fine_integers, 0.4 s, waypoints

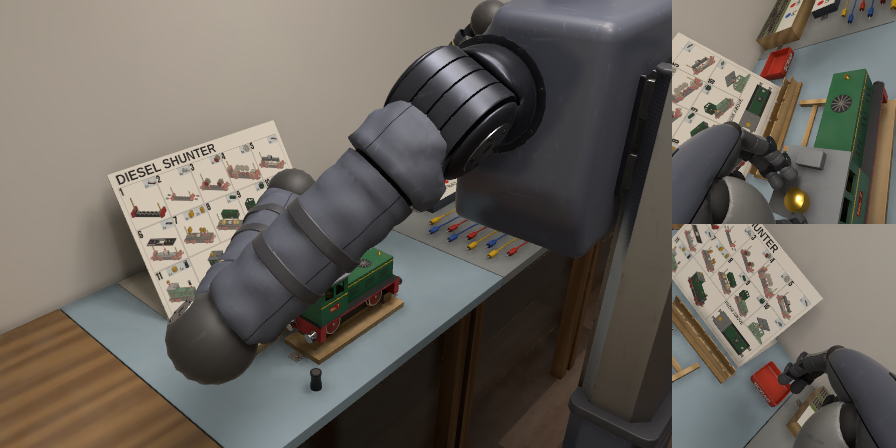R 439 -300 333, 0 0 -100, 94 34 0, 78, tips 15 0 124, 24 93 126, 7 93 126, -10 40 66, -21 39 59. L 404 81 173, 1 -3 -100, -65 76 -3, 28, tips 15 -25 124, 24 -69 126, 7 -68 125, -10 -41 65, -22 -40 58. Base. Camera -257 766 774, 58 -66 -48, -75 -66 0
43935,-29977,33255,-18036,-25685,7,7784,1470,37,12444,2413,9320,12582,666,9322,12575,-964,3997,6585,-2117,3883,5939,40350,8109,17304,10908,-29458,452,2840,1462,-2521,12427,2396,-6877,12557,664,-6846,12515,-989,-4109,6543,-2175,-3962,5831,0,0,0

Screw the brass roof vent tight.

43926,-29994,33254,-18038,-25688,4,7797,1476,-21,12445,2408,9288,12577,671,9324,12576,-976,3995,6502,-2094,3891,5904,40088,8167,17061,20180,-24043,202,1888,1462,-3021,12427,2396,-6277,12557,669,-6346,12515,-990,-4014,6583,-2089,-3857,5939,-1,0,-2
